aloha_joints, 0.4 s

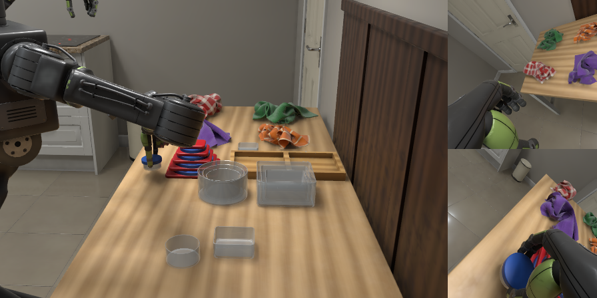R joints 65 52 -90 126 48 -49 30, 373 -82 61, 0 1 -100, 60 80 1, 55, tips 15 12 124, 24 81 126, 7 82 125, -10 40 58, -21 40 53. L joints 118 75 -69 107 91 -102 32, 398 372 446, 0 0 -100, -100 0 0, 55, tips 15 -12 124, 21 -82 126, 4 -82 125, -12 -83 122, -27 -84 109. Torso joints 429. Base. Camera -258 -1211 591, 58 72 -37, 78 -63 0
[2.054, 1.306, -1.208, 1.869, 1.592, -1.780, 0.558, 0.57, 0.015, -0.012, 0.124, 0.021, -0.082, 0.126, 0.004, -0.082, 0.125, -0.012, -0.083, 0.122, -0.027, -0.084, 0.109, 1.129, 0.902, -1.569, 2.202, 0.835, -0.857, 0.527, 0.57, 0.015, 0.012, 0.124, 0.024, 0.081, 0.126, 0.007, 0.082, 0.125, -0.010, 0.040, 0.058, -0.021, 0.040, 0.053, 0.429, 0.000, 0.000, 0.000]

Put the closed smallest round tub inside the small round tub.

[2.053, 1.307, -1.208, 1.871, 1.592, -1.779, 0.558, 0.57, 0.015, -0.012, 0.124, 0.021, -0.082, 0.126, 0.004, -0.081, 0.125, -0.012, -0.083, 0.122, -0.028, -0.085, 0.109, 1.164, 1.278, -1.587, 2.357, 1.021, -0.730, 0.278, 0.42, 0.015, 0.023, 0.124, 0.023, 0.075, 0.125, 0.007, 0.076, 0.124, -0.010, 0.041, 0.057, -0.021, 0.041, 0.052, 0.430, 0.000, 0.000, 0.000]
